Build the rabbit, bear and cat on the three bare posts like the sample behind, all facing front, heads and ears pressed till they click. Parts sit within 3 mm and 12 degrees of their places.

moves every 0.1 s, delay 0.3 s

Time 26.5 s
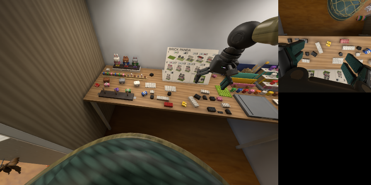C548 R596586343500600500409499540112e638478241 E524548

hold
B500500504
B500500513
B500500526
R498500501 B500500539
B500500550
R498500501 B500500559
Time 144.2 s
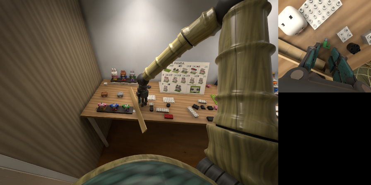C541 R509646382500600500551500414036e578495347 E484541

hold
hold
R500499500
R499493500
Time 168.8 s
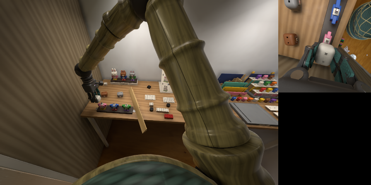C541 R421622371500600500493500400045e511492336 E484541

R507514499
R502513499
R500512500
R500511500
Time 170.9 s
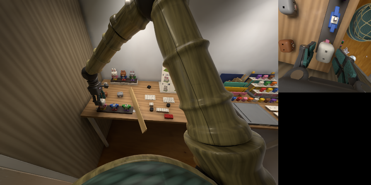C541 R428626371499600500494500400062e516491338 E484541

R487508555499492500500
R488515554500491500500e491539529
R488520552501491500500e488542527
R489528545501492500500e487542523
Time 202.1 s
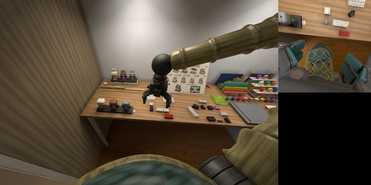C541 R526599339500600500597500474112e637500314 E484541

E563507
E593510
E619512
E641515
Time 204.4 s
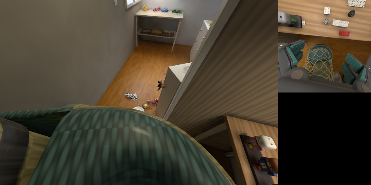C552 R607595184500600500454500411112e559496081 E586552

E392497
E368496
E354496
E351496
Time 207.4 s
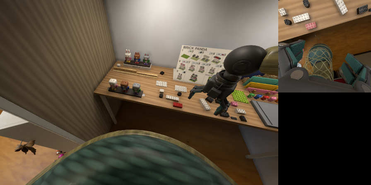C550 R581596313500600500569500428112e663497228 E515550

B500500426
B500500431
B500500437
B500500444
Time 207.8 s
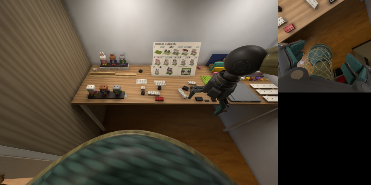C550 R581596313500600500569500428112e662498233 E515550

B500500451
B500500461
B500500471
R498500501 B500500480
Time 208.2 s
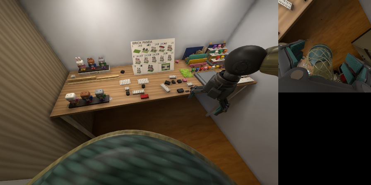C550 R581596313500600500569500428112e662498233 E515550

B500500490
hold
R499500501
hold
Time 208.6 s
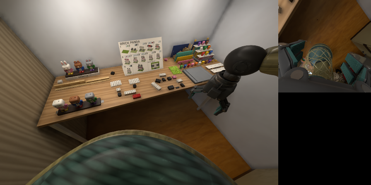C550 R581596313500600500569500428112e662497233 E515550

hold
hold
R500502500
R500506500e500506500
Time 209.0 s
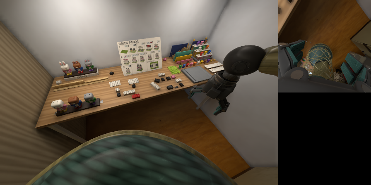C550 R581596313500600500569500428112e662497234 E515550

R499511500e500512500
R499516500e500518499
R500521500e500521500
R500525500e500522501
R500526500e500522502
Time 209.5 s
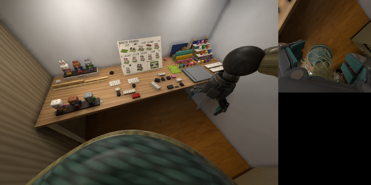C550 R581596313500600500569500428112e662497234 E515550

R499524500e500521502
R499520500e500521500
R499520500e500521500
R500520500e500521499
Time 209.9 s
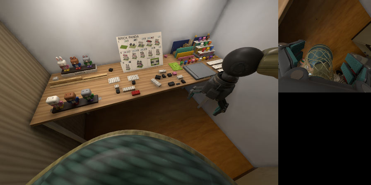C550 R581597313500600500569500428112e662497235 E515550

R500521500e500521500
R500521500e500521500
R499520500e500521500
R499519500e500521499
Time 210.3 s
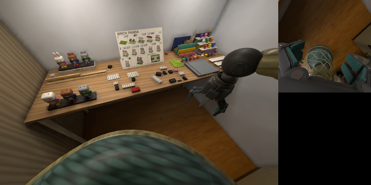C550 R581598313500600500569500428112e662498235 E515550

R500521500e500521500
R500520500e500521500
R499521500e500521500
R499521500e500521500
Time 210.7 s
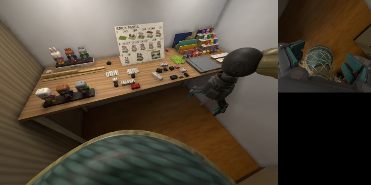C550 R581597313500600500569500428112e662497235 E515550

R500520500e500521499
R500520500e500521499
R500520500e500521499
R500518500e500521498
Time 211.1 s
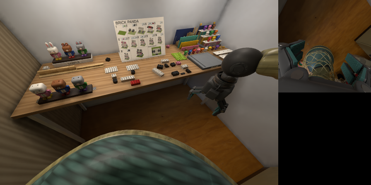C550 R581598313500600500569500428112e662498235 E515550

R499513500e500519497
R499507500e500511498
hold
hold
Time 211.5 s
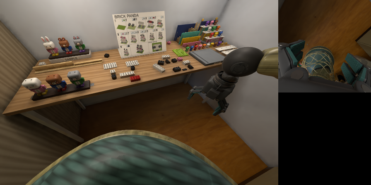C550 R581597313500600500569500428112e662498234 E515550

hold
hold
hold
Re503504501
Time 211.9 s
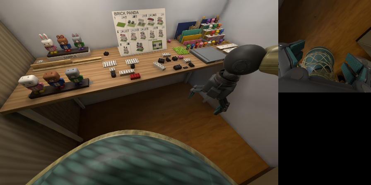C550 R581596313500600500569500428112e662497234 E515550

Re510514504
Re515522506
Re516525506
Re515526506
Re514525506
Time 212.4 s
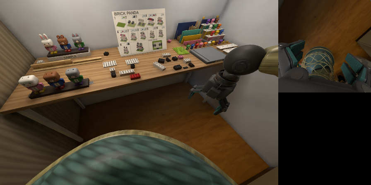C550 R581596313500600500569500428112e664500235 E515550

Re513525506
Re512524507
Re511523507
Re509522507
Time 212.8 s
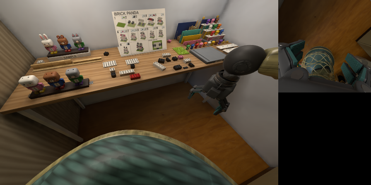C550 R581596313500600500569500428112e670510237 E515550

Re509522506
Re508522506
Re507521506
Re507521506
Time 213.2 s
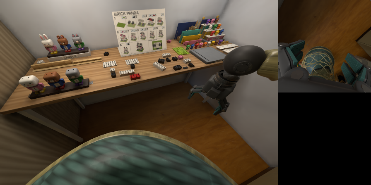C550 R581596313500600500569500428112e675520240 E515550

Re506520507
Re506520507
Re505519506
Re504518506
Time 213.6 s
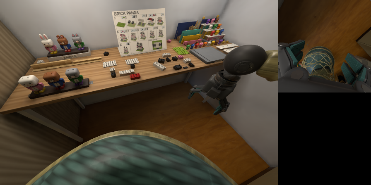C550 R581596313500600500569500428112e678529243 E515550

Re504518506
hold
hold
hold
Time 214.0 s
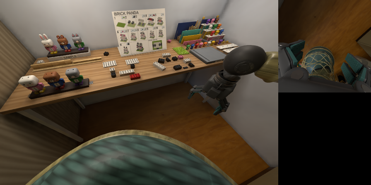C550 R581596313500600500569500428112e680538245 E515550

R498508501500500500460
R496518502500500500460
R493533503500500500460e500511513
R491545504500500500460e499516519
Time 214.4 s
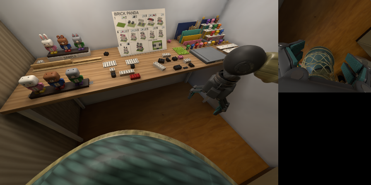C550 R581596313500600500569500428112e681540246 E515550

R490553505500499500470e498518523
R489555505e498519524
R489556505e496520526
R489556505e494519527
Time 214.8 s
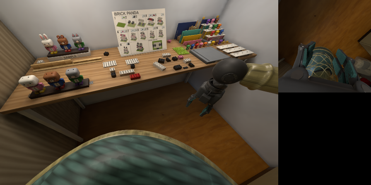C550 R578609314500600499569500428056e681544252 E515550

R489556505501499500500e493522528
R489555505e492525528
R489556505e491528528
R489556506e491530527
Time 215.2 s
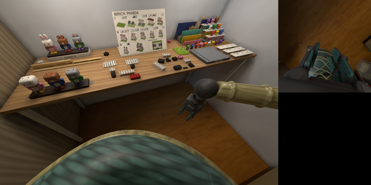C550 R574631316500600499570499428040e679553264 E515550

R489556506501499500500e490529527
R489556505e489529526
R489556505
R489556505e487533523
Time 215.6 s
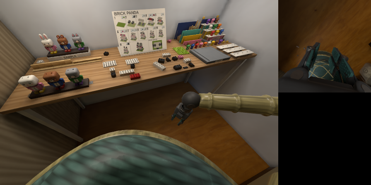C550 R569658318500600499570499429040e675564276 E515550

R488556506500499501500e486536521
R487556505e484536521
R484555505501499500500e481536523
R480553504e478538523
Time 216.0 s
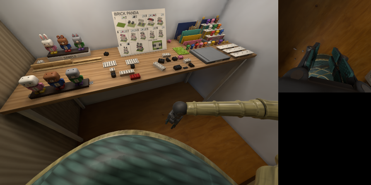C550 R564680320500600500571499430040e669578288 E515550

R476551502e475539523
R472549501501499500500e473540522
R467547501e468541523
R463544500e465540523
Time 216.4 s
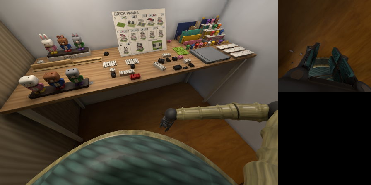C550 R557707322500600499572499431040e661593298 E515550

R460540499e463538521
R458537498501499500500e461537519
R454534497e458537518
R452531495e457536516
